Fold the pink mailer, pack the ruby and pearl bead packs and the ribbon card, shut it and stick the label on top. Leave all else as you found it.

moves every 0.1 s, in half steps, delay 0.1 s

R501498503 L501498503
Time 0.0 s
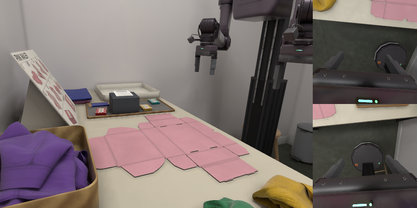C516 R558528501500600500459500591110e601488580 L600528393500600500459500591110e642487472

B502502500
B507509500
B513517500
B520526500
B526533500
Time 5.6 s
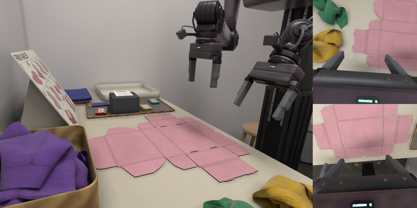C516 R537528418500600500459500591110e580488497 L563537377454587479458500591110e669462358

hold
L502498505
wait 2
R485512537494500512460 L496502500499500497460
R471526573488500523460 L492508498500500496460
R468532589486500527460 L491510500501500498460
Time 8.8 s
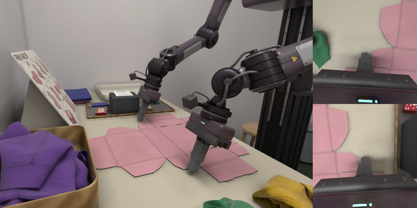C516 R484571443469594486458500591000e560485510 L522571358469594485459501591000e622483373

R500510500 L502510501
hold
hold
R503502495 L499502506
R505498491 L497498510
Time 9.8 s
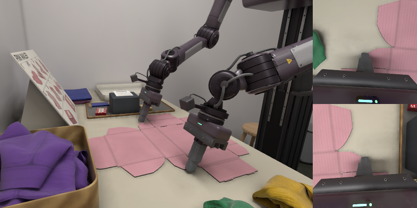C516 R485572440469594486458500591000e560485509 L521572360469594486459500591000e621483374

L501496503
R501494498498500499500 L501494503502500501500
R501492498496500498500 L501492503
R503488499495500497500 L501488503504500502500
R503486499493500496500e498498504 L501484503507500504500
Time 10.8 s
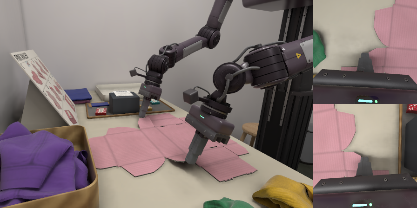C516 R485566439472593478459509591000e562485510 L521566361465594494459491591000e623484374

R510476485488500494500 L494476517512500506500
R511480483488500494500 L493478519512500506500
R512482481487500495500 L494482521513500505500
R513484480487500495500 L493484523513500505500
R513486480488500494500 L492486525512500506500
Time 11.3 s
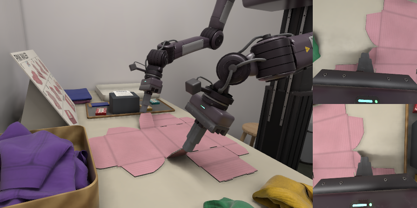C516 R488560435477591466460523589000e566487508 L519560366460592505460477589000e624485377

R514490478488500494500 L492490525512500506500
R513492475488500494500 L492492525512500506500
R513494475491498495500 L491494527509500505500
R513498475495500497500 L491498527
R514502473 L489502526503500499500
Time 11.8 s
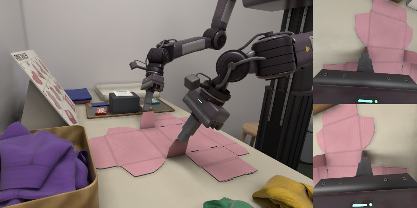C516 R491557428482589457461534586000e568487504 L516557372456588514461467586000e623486380

R513504475 L489504526
R512506477 L489506526
R512510477 L490510524
R512514477 L492514525
R511516479 L493516523
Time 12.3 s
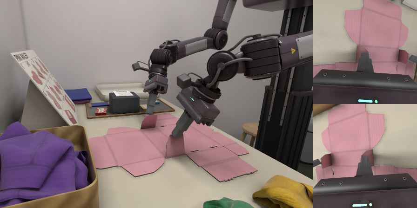C516 R494558421482588456461535586000e568487502 L513558379456588515461466586000e621486382

R513520480 L493520523498500499500
R512522481 L494524521
R511526483 L493526519
R507528486 L494528515
R506528492 L497528510
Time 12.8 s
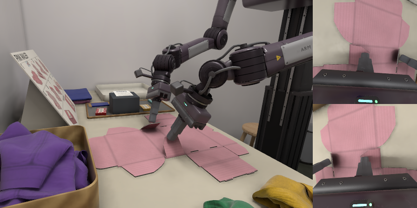C516 R497564415482588457462534586000e567487498 L510564385456589515461466586000e617486385

R505526496 L499528506
R503520499 L501520503
R502510501 L502510501
R501504503
hold
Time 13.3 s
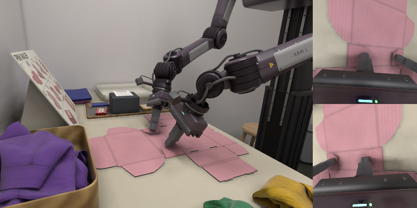C516 R497569413482588457461534586000e566486496 L509569387456588515461466586000e615486385

hold
R505460512 L513460497
R511420526 L526420493
R523412543503500504500 L546412490496500500500
R533432562509500505500 L567432487490500497500
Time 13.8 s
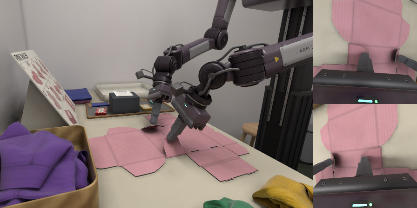C516 R498559417482588457462534586000e572488503 L513559385456589514461467586000e624487385

R541464577512500506500 L586464481488500494500
R543494587516498508500 L597494478484500492500
R546510591519500507500 L600508475482500491500
R547512592519500507500 L600510477482500491500
R549516588516500508500 L598516481484500492500
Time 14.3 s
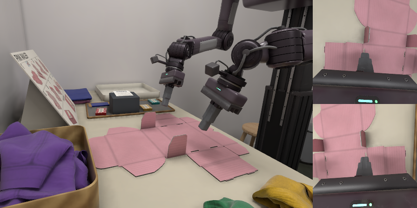C516 R509553437477592468460521589000e581487519 L535553380461592503459480589000e643485382

R548522581516500508500 L593522485483502494500
R546534568515500506500 L582532490485502494500
R541544555513500505500 L568544494488500494500
R538552544511500505500 L558552501489498495500
R534552535509500505500 L550552503491500495500
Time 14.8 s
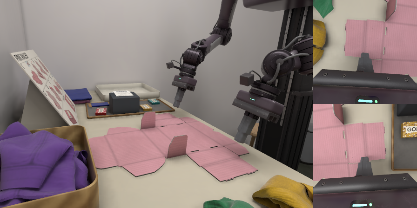C516 R522561457471594482459505591000e585480538 L558561376467594490459495591000e660477374

R525544522 L531544505495500497500
R512532506502500501500e490502497 L511532505
R504516500 L503516504
hold
hold
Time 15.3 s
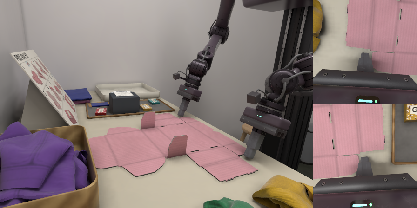C516 R527571462469594486459500591000e583479540 L565571377469594486459500591000e660476373

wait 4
R502498501
hold
hold
R502500501
hold
L502500505
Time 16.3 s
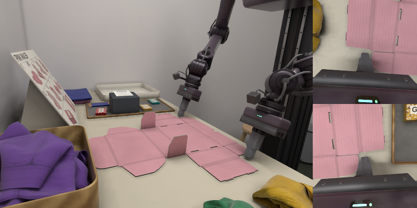C516 R527571462469594486459500591000e583479540 L565571377469594486459500591000e660476373

R504500500 L501500512
R506500496 L502500514
R507498495 L498498513
R505498494 L497498510
hold
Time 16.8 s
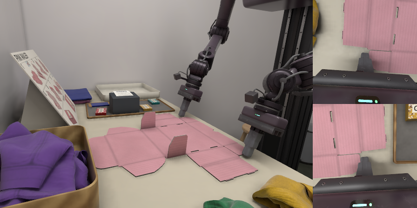C516 R528571461469594486459500591000e583479540 L564571380469594486459500591000e660477374

R501500498 L501500503
hold
R503498499 L501498503
R503494499498500499500 L501496503e499496493
R503490499496498498500 L501490503504500502500
R503488499495498497500 L501486503505500503500
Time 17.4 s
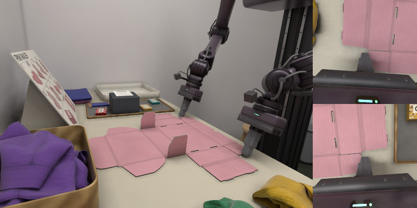C516 R528571460469594486459500591000e583479540 L564571380469594486459500591000e660476373

R504484497493500496500 L500484504507500504500
R504480497490502497500 L500482504509500505500
R505478494488500496500 L498478508511500505500
R505478491489500495500 L497476510511500505500
R505478489489500495500 L495476513511500505500
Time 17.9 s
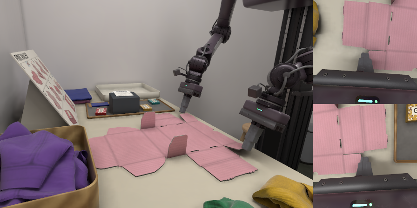C516 R528567459472594478458508591000e586477542 L564567381466594493459492591000e663475373

R507476486487500495500 L494478515512500506500
R510478485487500495500 L494478517512500506500
R511480483488500494500 L493480519512500506500
R512482481488500494500 L492482520512500506500
R513484480488500494500 L493486523513500505500
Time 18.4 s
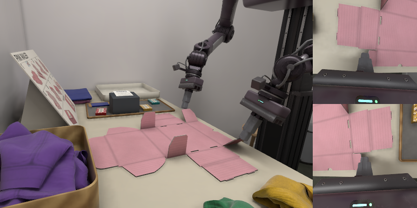C516 R530560455477592467460522589000e591477542 L562560385460592504460479589000e666474375

R513488480488500494500 L492488525513500505500
R512490477488500494500 L492490525512500506500
R512494477489500495500 L491494527511500505500
R513496475492500498500 L491496527
R513498475 L489500526504500502500
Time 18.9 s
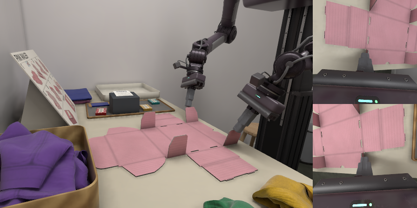C516 R533557449482589457461534586000e593478540 L559557391456589514461467586000e665475378

R513502475 L489502526
R513506475 L491506527
R512508477 L491510527
R511512479 L492512525
R511516479 L493516523
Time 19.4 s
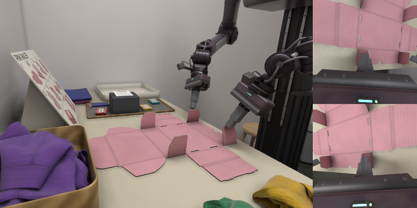C516 R537557441482588456461535585000e593480536 L556557399455588515461465585000e663478381

R511518479 L493520523
R510522480 L494522521
R509526482 L493526519
R508528484 L492528516498500499500
R505528489 L495530513
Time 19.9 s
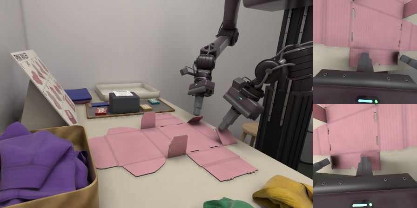C516 R539562436482588456461534585000e592482532 L553563404456588515461466585000e660480384

R505530494 L498530508
R504524497 L500524504
R503514499 L501514503
R502506501 L502506501
hold
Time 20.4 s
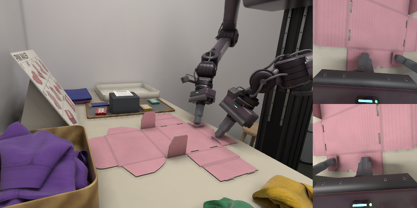C516 R540569434482588456461534585000e591483529 L552569406456588515461466586000e657482385

hold
R503474508 L508476497
R503446513 L512446495
R503432515 L513432493
R498436513500500500532 L514436494497500501532
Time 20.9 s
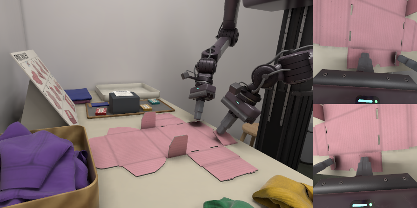C516 R540562435482588457461534585000e594481533 L553562406456589515461466586000e661479384

R462450496 L515456497486500497500
R421468479501500498500 L515476501475500492500e499494472
R400480471506498496500 L513484502470500489500
R400488471514498494500 L515488501469498491500
R405494476524496492500 L521494498470498501500
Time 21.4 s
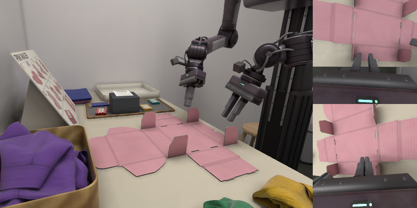C516 R523551432484590460461532586016e584487520 L557552405461592497459485590031e660478375

R409500480531496491500 L528498490474498511500
R413502480534496491500 L533502483477498522500
R416504479535496489500 L532506481481498528500
R420508481533496488500 L524512479482498527500
R427514485530496490500 L513518480484498523500
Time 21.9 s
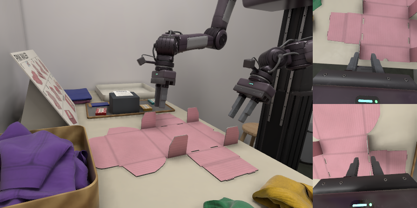C516 R498553426494599488459509591032e558484493 L565553401447582478459498591032e657475367

R455534491519498494500 L494528486490498515500
R485548499507500499468 L479534489495500504468
R501542503 L477526493
R504522502 L487514500500500500500
R504508502 L496506503
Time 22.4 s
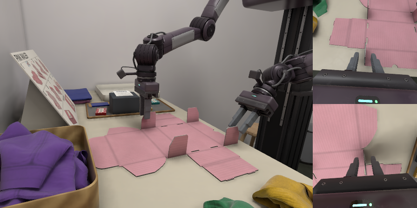C516 R490562424498600499458500591027e548478485 L561560397441576472459501591032e654477370

hold
hold
hold
hold
hold
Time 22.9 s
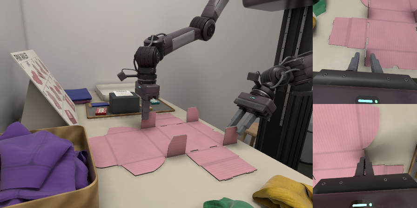C516 R490562424498600499459500591002e548478485 L561561398441576473459501591021e654477370

hold
hold
R503494504495500513500 L496496498506500488500e490496484
R508488506489500526500 L490492497511500474500
R511488510485500533500 L488490496514500469500
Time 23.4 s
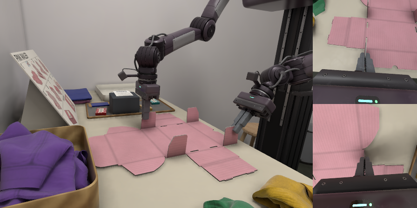C516 R491562424492600497459500591002e551481492 L560560397445580475459500591002e653477367

R513488509484498532500 L488492496513500471500
R513490509484498530500e504502579 L487492495513500471500
R514492507486498531500 L485492494513498471500
R517492506486498531500 L484494492513498471500
R520494508484498530500 L484496492515498472500
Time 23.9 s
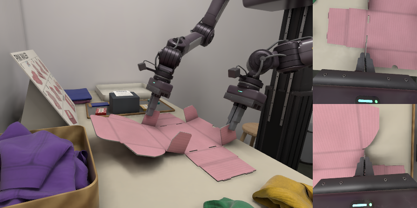C516 R494559425462591484459499591002e553482513 L556558396471595486459501591002e652480375

R520496508484498530500 L484496492515498472500
R522498509485498528500 L483500494513498475500
R520502508491498522500 L480502494507498486500
R522506509495498513500 L477506493
R527510509499498506500 L471512490
